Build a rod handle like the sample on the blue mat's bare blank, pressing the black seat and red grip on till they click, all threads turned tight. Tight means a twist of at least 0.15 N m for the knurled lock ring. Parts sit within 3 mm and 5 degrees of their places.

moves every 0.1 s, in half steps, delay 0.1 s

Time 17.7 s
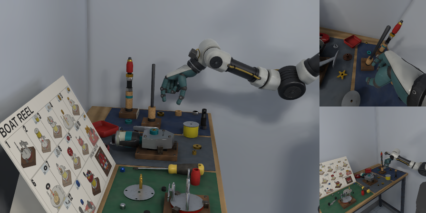C518 R515604597487597478412499548026t514518624i515575625m506544574r490541565l478539559e620584599

R456486383521510486500
R449486387521508484500
R453482394519506487500
R459480403516504490500
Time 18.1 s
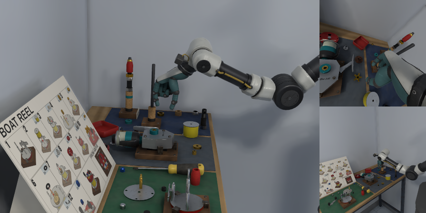C518 R506602576496600492416501554026t515518624i515575625m506544574r490541565l478539559e607584569

R473482424511502495500
R484484446507502496500
R495490472
hold
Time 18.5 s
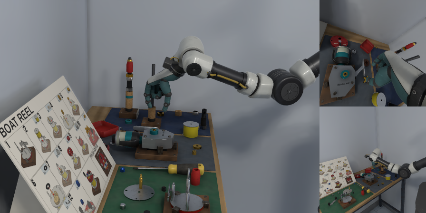C518 R501600562500600500417500556026t515518624i515575625m506544574r490541565l478539559e599576552

hold
R504496499
hold
B502500499
B507499496
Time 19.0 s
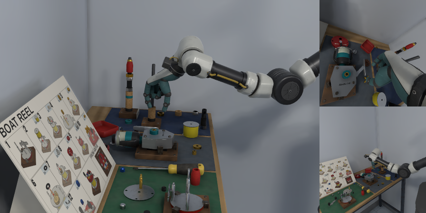C518 R501599562500600500417500556026t515518624i515575625m506544574r490541565l478539559e599575551

B514497491
B522496486
B530494482
B537493479
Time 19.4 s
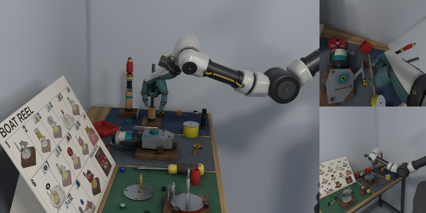C518 R498599565500600500418500558026t515518624i515575625m506544574r490541565l478539559e594575552

B541492476
B544492473
B544491473
B545491473
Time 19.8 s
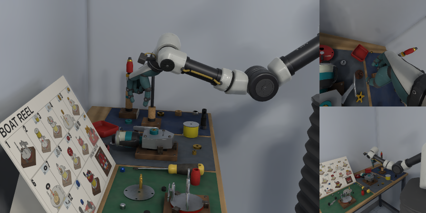C518 R484600577500600500422500563026t515518624i515575625m506544574r490541565l478539559e580575557

B542491475
B539492476
B534493479
B528495482
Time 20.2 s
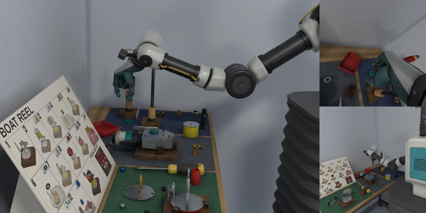C518 R470600591500600500427500569026t515518624i515575625m506544574r490541565l478539559e565575564

B521496487
B513498492
hold
hold
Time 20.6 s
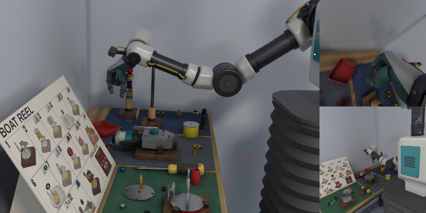C518 R464600599500600500430500572026t515518624i515575625m506544574r490541565l478539559e558576568

R506496499 B500500500
R507508504500502500500
R507524511500508500500
R513538517500518500500
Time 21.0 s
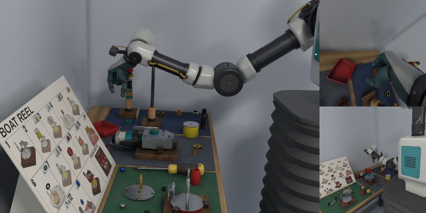C518 R465600599500600500431500572026t515518624i515575625m506544574r490541565l478539559e558576568

R516542523500526500500
R523548525500526500500
R527552524502524500500
R533550518502522500500
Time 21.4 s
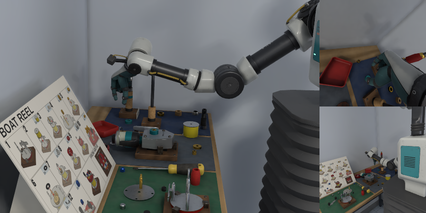C518 R467607603500600499440500580026t515518624i515575625m506544574r490541565l478539559e560578570

R539542515500520502500
R533534508500516502500
R521528503500510500500
R508514500
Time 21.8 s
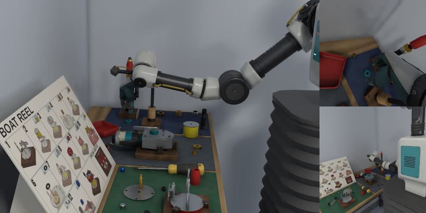C518 R474618607500600500453500588026t515518624i515575625m506544574r490541565l478539559e564583571

R504504499
hold
hold
hold
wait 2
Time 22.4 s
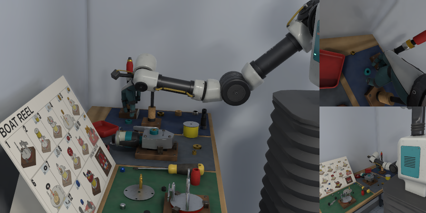C518 R475621607500600500455500589026t515518624i515575625m506544574r490541565l478539559e565584571

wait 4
R500510506
R497524513
R499534513
R500532506
R502526501
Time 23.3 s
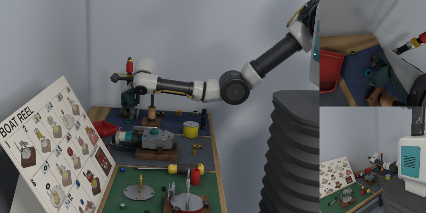C518 R474625610500600500455500589026t515518624i515575625m506544574r490541565l478539559e565583572

R502518500
hold
hold
R503500497t501500500
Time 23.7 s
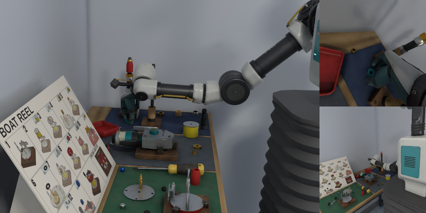C518 R474629610500600500455500589026t514518624i515575625m506544574r490541565l478539559e565583572

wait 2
R503498497t501505500i500496500
R503496497
Ri500496500
R501496498t500504500i500496500
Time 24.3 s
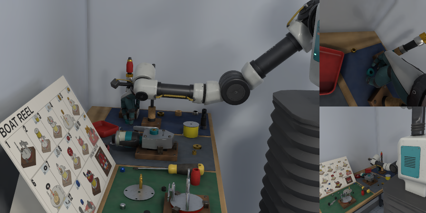C518 R474629610500600500455500589023t515521624i515573625m507544574r490541565l478539559e565583572

Rt500504500i500496500
Rt500504500i500496500
Rt500505500i500496500
Rt500505500i500496500
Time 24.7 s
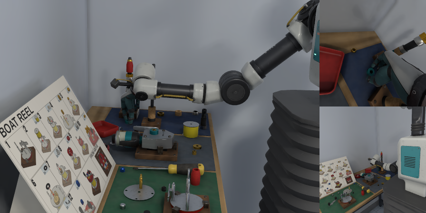C518 R474629610500600500455500589017t515525625i515568625m507544574r490541565l478539559e565583572

Rt500505500i500496500
Rt500503499i500498499
Rt501507498i501494498m500500498r500500499l501500499
R501490496t501511497i502490497m500500497r500500497l501500497
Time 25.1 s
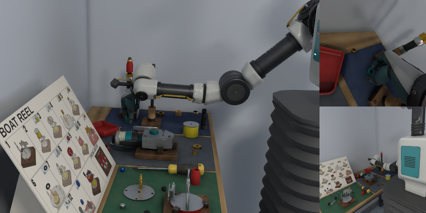C518 R474629610500600500455500589013t515527625i515566626m507544574r490541565l478539559e565583572

R496478491500496500500t501511497i501489497m500500497
R489460480500490502500m500500497r500500497l501500497
R481444466500484502500m500500497r500500497
R477430450500476500500m500500497l500500498
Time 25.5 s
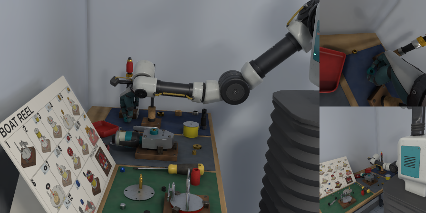C518 R473626608500600500453500588011t515528624i515565625m507544571r490541562l479539556e564583571

R477418440500470500500m500500497r500500497l500500498
R486408437500466500500
R504402443500464500500m500500497r500501497l500501498
R519400462500462500500
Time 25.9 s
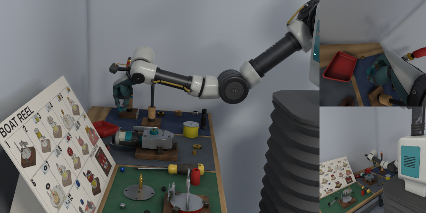C518 R469611598500600500437500577011t515528624i515565625m507544567r490540559l479539553e562581567

R529404484500462500500m500500497
R531414515500462500500m500501498r500501499l500501499
R526428545500462500500
R521444567500464498500
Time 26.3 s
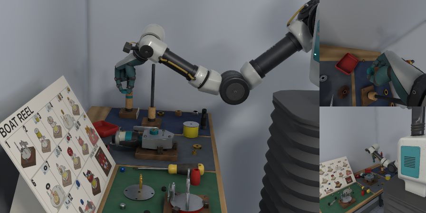C518 R473593594499600500419499559011t515528624i515565625m507544563r490542557l478541552e563582568

R514456571500470498500r499501499l500501499
R509462560500478500500
R506468540500486500500
R505476521500492500500
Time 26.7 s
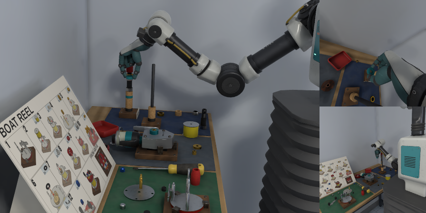C518 R476584607500600500408500540012t515528624i515565625m507545563r490543556l478542551e563579584

hold
R502492501
hold
hold
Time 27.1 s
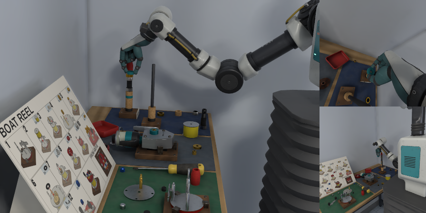C518 R476581610500600500407500537012t515528624i515565625m507545563r490543556l478542551e563577587

R503496497
R503484497500500502500e502490501
R503466497e502470501
R501448498e502450500
R501444498e502444500
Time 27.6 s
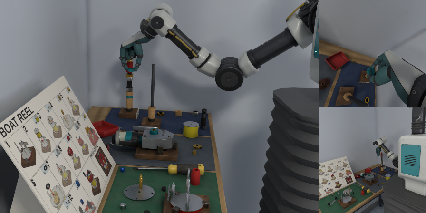C518 R476577610500600500407500537012t515528624i515565625m507545563r490543556l478542551e563575587

R501452498e502448500
R501464498e506456499
R501482498e506474500
Rt500510497
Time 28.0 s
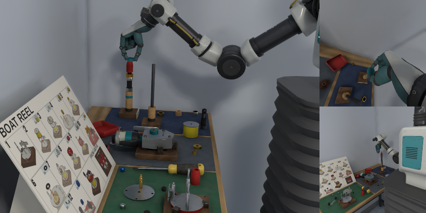C518 R476569610500600500407500537012t515528624i515565625m507545563r490543556l478542551e564565587

hold
hold
hold
hold
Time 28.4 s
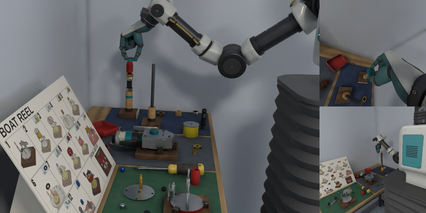C518 R476569610500600500407500537012t514528624i515565625m507545563r490543556l478542551e564564587

R516492496500498500500
R527490493500494500500
R537486491500484500500
R538482488500476500500
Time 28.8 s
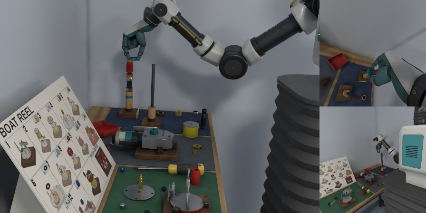C518 R479568610500600500406500534012t514528624i515565625m507545563r490543556l478542551e566565588

R547480488500472500500
R550482487500472500500
R548490486500472498500
R542496487500476498500
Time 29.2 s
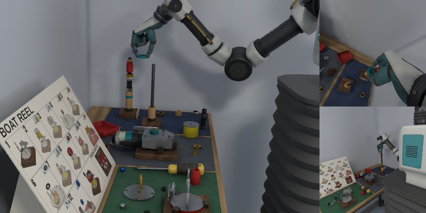C518 R488566608499600500401499517012t514528624i515565625m507545563r490543556l478542551e572568595

R534496489500482500500
R529494491500490500500
R519496493
R509496496
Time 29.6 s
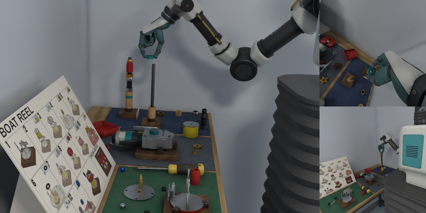C518 R494566606500600500400500506012t514528624i515565625m507545563r490543556l478542551e578569602

hold
hold
hold
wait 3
R510502489
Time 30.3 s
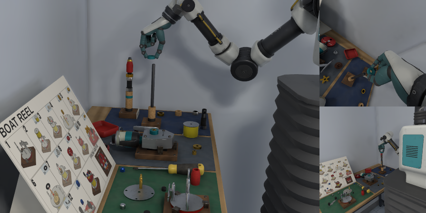C518 R494566606500600500400500506012t514529624i515565625m507545563r490543556l478542551e578569602

R516510482
R517516479
R511516487
R506514492
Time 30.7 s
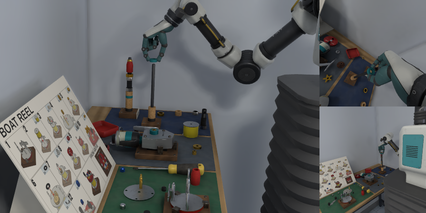C518 R497568603500600500400500506012t514529624i515565625m507545563r490543556l478542551e580572601

R503516497
R502518500496500499500
R502520501488500501500
R503520503478500501500
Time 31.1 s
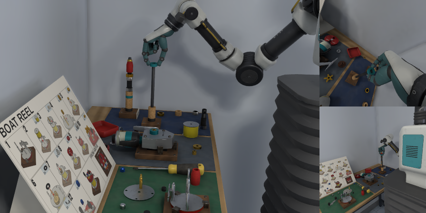C518 R497572603500600498400500506012t514529624i515566625m507545563r490543556l478542551e583573601

R503520503468500504500
R503524505462500503500
R503528505460500504500
R503534503459500502500
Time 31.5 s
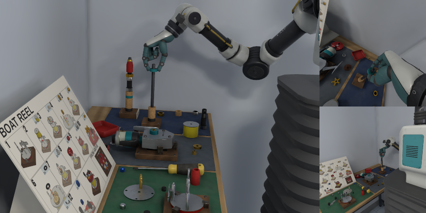C518 R497577604499597477400500506012t514529624i515566625m507545563r490543556l478542551e591570613

R503540503464500503500
R502544501474500502500t503509498
R502546500484500502500
R501556498
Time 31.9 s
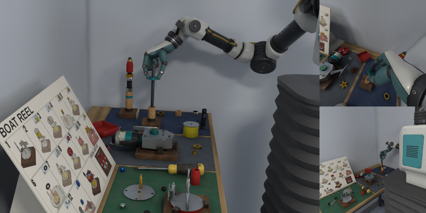C518 R497586604498590456400500506012t515529624i515566625m507545563r490543556l478542551e599566622

R501568498
R503578497
R503574497
R503566497
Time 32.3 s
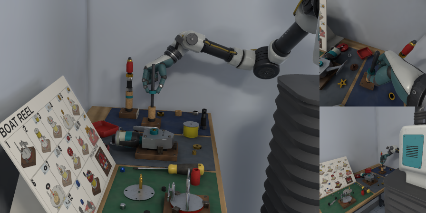C518 R497599604497589455400500505012t515529624i515566625m507545563r490543556l478542551e602570618

R501554498
R501538498
R501522498t500509498i502489497
R503508497
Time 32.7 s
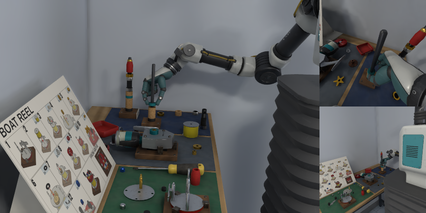C518 R497609604497589455400500506012t515529624i515566625m507545563r490543556l478542551e602574614

hold
hold
Rt501507499i501492498
R501496498t500502500i500497500
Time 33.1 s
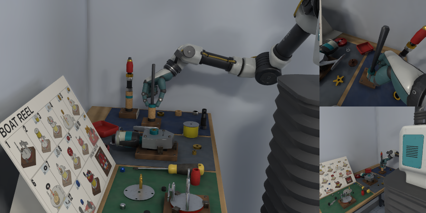C518 R497610604497589455400500505012t514529624i515566625m507545563r490543556l478542551e602575613

Rt500499500i500501500
Rt500497500i500503500
hold
hold
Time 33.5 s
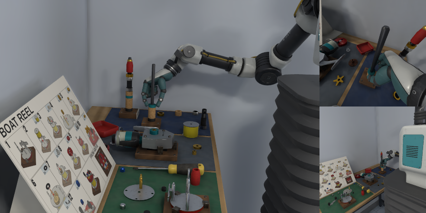C518 R497610604498589455400500505015t514527624i515569625m507545563r490543556l478542551e602575613

Rt500498500m500499504r500499502l500499501
Rt501498500m500500506r500498506l501498505
R502494501t501493500i500505500m500500506r500500505l500498504
R503490512500502500500i500506500m499500506r500500503l501499505
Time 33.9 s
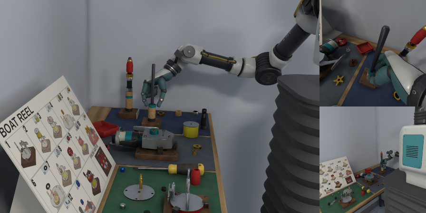C518 R497610604497589455400500505018t515524624i515570625m507544568r490541560l478540554e602575613

R503486528500506500500m499499505r500500502l501499504
R504480549500512500500r500500502l501499504
R506474565500518500500r500500502l500500502
R508474564500526500500m500500501r500500502l500500501
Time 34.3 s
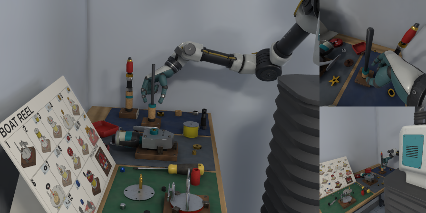C518 R497608611495589455401500511026t515519624i515575625m506543573r490541563l479539559e603572617

R507480552500532500500
R507486537500536500500
R506490525500538500500r500499501
R508494516500540500500
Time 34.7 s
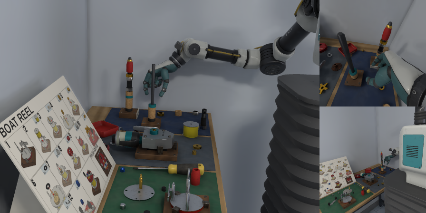C518 R498605621486589457405500532026t515518624i515575625m506543574r490541565l478539559e608568623

R507496511500540502500r500499501
R508498508500540500500
R509500504500538500500
R511502503500538500500
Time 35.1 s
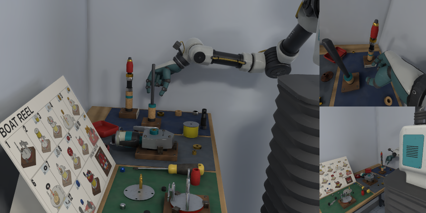C518 R499605624474589462418500557026t515518624i515575625m506543574r490540566l478539559e612570622

R516506504502540500500
R522508507502540500500
R529512509500540500500
R545518516500538500500
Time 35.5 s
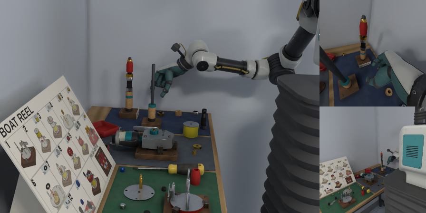C518 R502606626465589471436500577026t515518624i515575625m506543574r490540566l478539559e615575617

R562524524500536500500
R576530531500534500500
R583534535500532500500
R571532528500528500500
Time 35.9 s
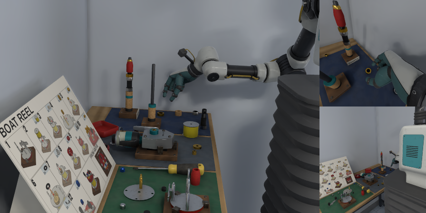C518 R514612632459589481457500590026t515518624i515575625m506543574r490540566l478539559e624575617

R549528516500522500500
R526528506500516500500
R513528503500510500500
R506518500
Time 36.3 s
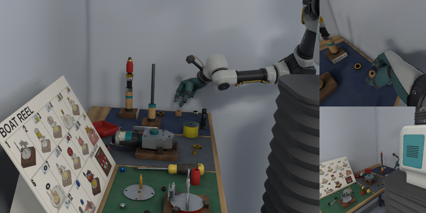C518 R523618636456589486470500595026t515518624i515575625m506543574r490540566l478539559e633574619

R502506500
hold
hold
hold
hold
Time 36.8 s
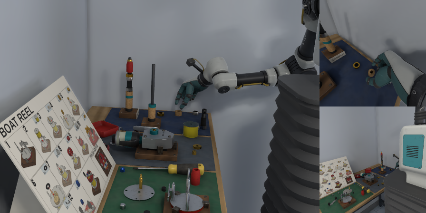C518 R524620636456589487471500596026t515518624i515575625m506543574r490540566l478539559e634575617

hold
R497498497
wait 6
R500506506
R500516515
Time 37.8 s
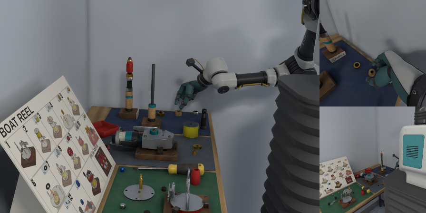C518 R524620636456589487471500596026t515518624i515575625m506543574r490540566l478539559e633575617

R500530516
R499534513t500505500i500496500
R500530506
R500520500i500496500
